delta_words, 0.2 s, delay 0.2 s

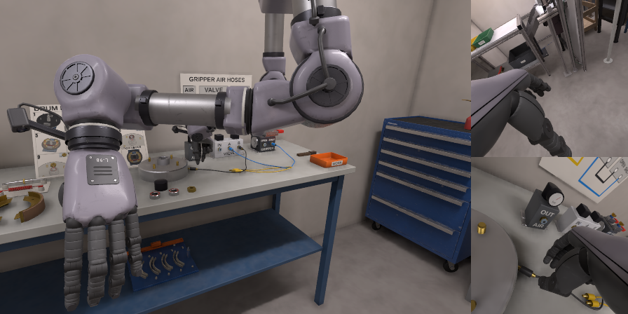R -145 372 1115, 0 100 -1, 18 1 98, 23, tips 15 28 124, 22 66 125, 5 66 125, -11 40 66, -27 38 59. L -189 232 286, -21 98 2, -53 -13 84, 96, tips 15 12 123, 26 -105 124, 5 -106 125, -16 -106 122, -40 -102 103. Base. Camera 1281, 1 30 95, 100 -3 0

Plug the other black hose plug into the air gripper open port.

R left 5 down 1 ccw 1 open 1t500500500i500500500m500501500r500500500l500500500 L right 0 B500500500
